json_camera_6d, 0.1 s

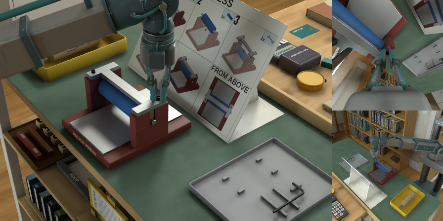R -17 -39 1193, -1 80 60, 100 6 -6, 8. Base. Camera 832, 0 -80 -60
{"arm": {"position": [-0.017, -0.039, 1.193], "rotation": [0.080, -0.599, 0.797, 0.997, 0.055, -0.058], "gripper": 0.008}, "base": [0.000, 0.000, 0.000]}

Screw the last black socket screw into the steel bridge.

{"arm": {"position": [-0.018, -0.039, 1.193], "rotation": [0.670, -0.443, 0.596, 0.742, 0.410, -0.530], "gripper": 0.000}, "base": [0.000, 0.000, 0.000]}
